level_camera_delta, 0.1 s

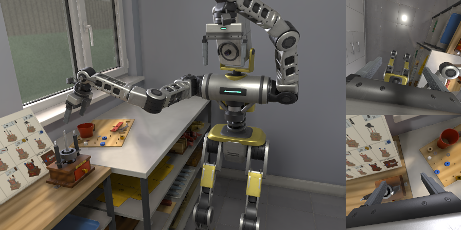R -442 392 1133, -42 89 16, 36 0 93, 90. L 163 139 906, 0 100 0, -93 0 36, 110. Base. Camera 624, -1 33 94, 100 3 0

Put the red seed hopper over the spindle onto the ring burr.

R490521550500500498515 L500500500 B500500500
